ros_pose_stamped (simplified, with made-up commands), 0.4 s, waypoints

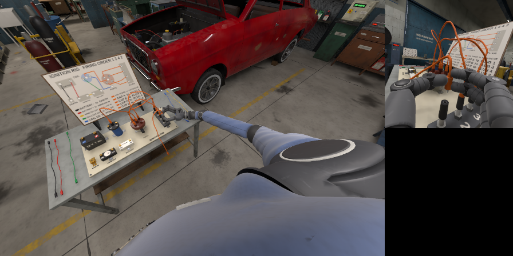R 885 -125 978, 39 91 13, 91 -40 10, 5, tips 0 -14 157, 15 13 160, -15 14 160. Base. Camera 125 -40 1723, 55 -26 -79, -43 -90 0
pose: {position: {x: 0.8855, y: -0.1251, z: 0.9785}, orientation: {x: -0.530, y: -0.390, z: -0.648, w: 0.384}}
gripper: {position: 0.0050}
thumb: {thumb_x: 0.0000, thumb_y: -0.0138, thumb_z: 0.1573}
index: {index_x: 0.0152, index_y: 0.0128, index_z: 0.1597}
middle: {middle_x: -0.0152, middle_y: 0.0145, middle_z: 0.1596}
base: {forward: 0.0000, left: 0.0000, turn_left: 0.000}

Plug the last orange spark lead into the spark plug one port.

pose: {position: {x: 0.8853, y: -0.1252, z: 0.9632}, orientation: {x: -0.524, y: -0.387, z: -0.655, w: 0.382}}
gripper: {position: 0.0000}
thumb: {thumb_x: 0.0000, thumb_y: -0.0007, thumb_z: 0.1487}
index: {index_x: 0.0152, index_y: 0.0022, index_z: 0.1527}
middle: {middle_x: -0.0152, middle_y: 0.0009, middle_z: 0.1526}
base: {forward: -0.0002, left: -0.0004, turn_left: 0.000}
